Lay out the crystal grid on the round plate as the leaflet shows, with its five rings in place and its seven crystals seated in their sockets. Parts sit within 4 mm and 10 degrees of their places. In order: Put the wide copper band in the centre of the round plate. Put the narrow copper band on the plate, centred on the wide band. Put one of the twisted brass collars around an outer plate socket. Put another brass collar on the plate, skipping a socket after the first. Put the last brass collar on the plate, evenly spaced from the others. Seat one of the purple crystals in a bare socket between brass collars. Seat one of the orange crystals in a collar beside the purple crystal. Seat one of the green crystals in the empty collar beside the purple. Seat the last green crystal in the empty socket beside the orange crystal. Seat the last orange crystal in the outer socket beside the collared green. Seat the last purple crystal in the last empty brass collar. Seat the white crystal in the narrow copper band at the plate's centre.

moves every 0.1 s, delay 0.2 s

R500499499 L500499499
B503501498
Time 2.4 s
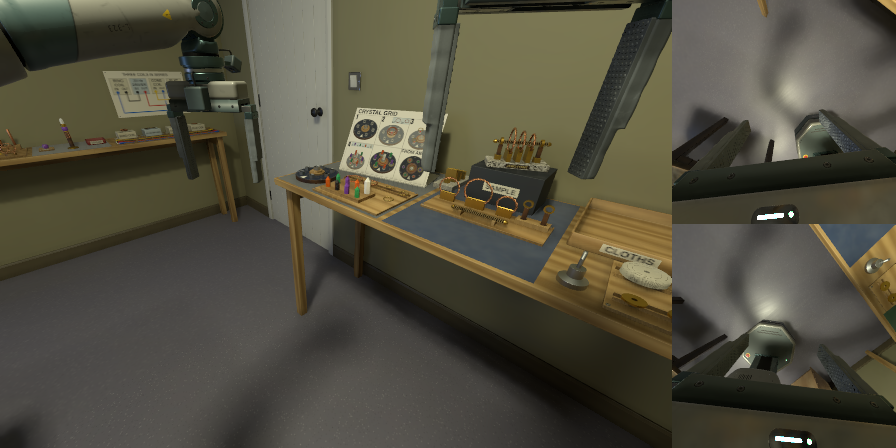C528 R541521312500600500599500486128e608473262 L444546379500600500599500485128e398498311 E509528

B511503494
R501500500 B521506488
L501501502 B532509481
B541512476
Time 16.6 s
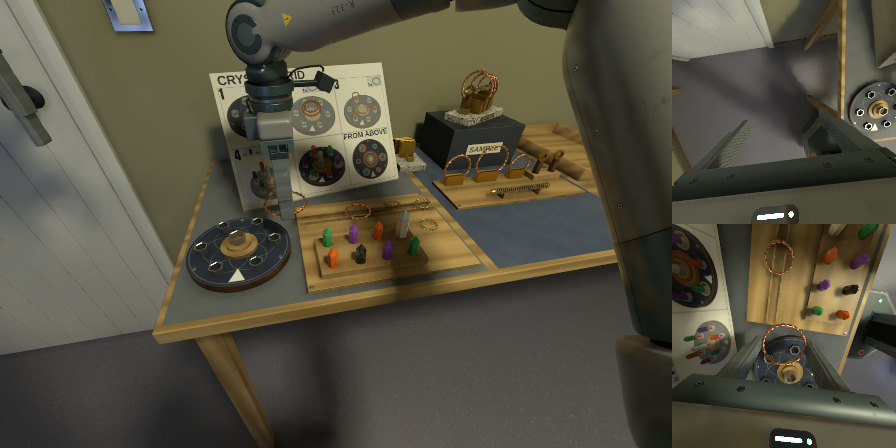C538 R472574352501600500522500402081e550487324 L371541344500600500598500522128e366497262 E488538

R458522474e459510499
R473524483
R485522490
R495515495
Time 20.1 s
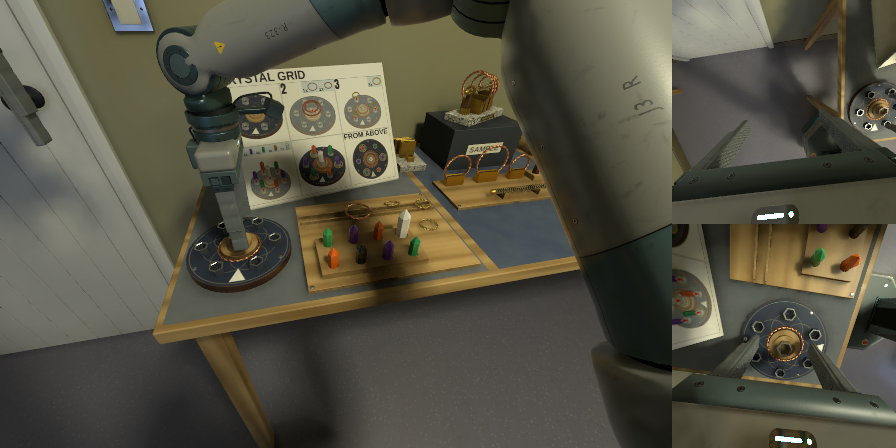C538 R464576347500600500521500402090e541487323 L371541344500600500598500522128e366497262 E488538

R567501532e554506510
R567507532e553510510
R567509531e552512508
R567511531e550514507
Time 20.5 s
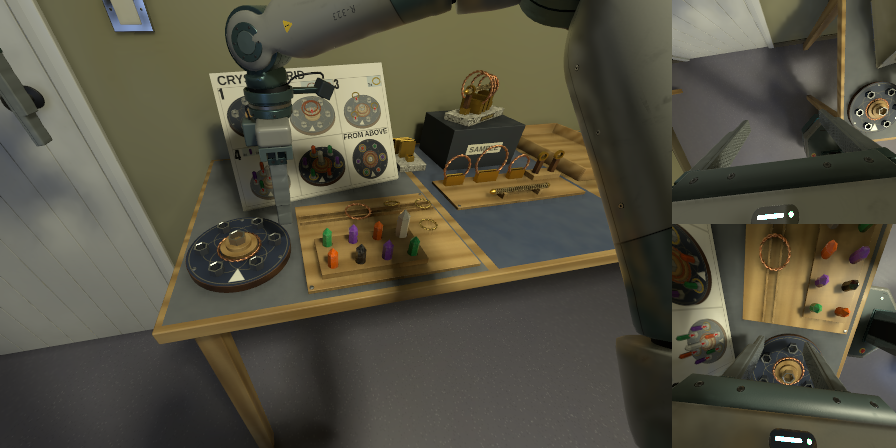C538 R484576357500600500521500402072e559488325 L371541344500600500598500522128e366497262 E488538

R566513531500499500500e550518507
R565515531e551527511
R556516526e544528511
R542515519e532524509
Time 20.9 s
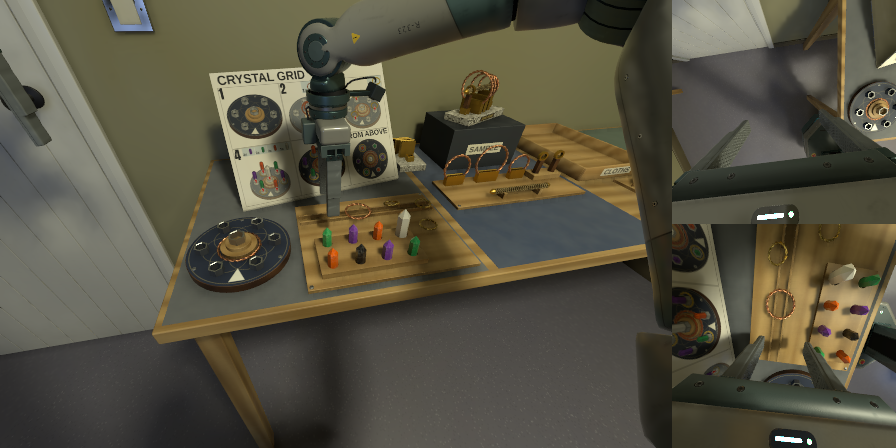C538 R502580366499600500522500402072e576493327 L371541344500600500598500522128e366497262 E488538

R526512511
R512508505
hold
hold
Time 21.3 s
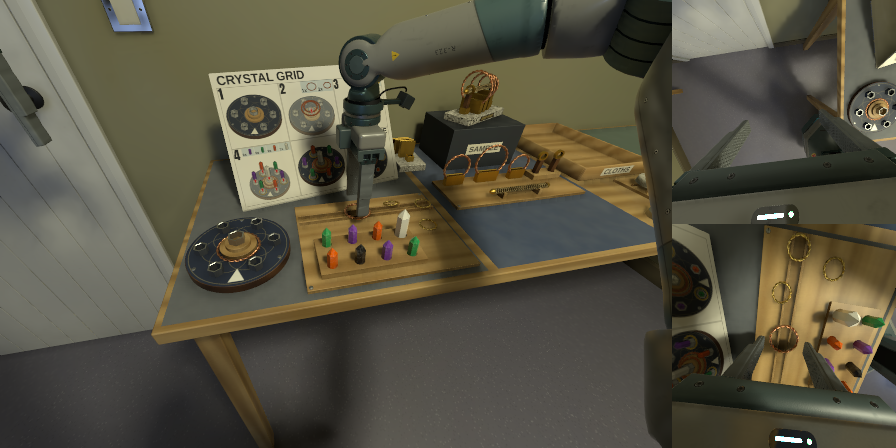C538 R513585372499600500522500403072e585499329 L371541344500600500598500522128e366497262 E488538

hold
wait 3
R500503499
R500508498
R500512498
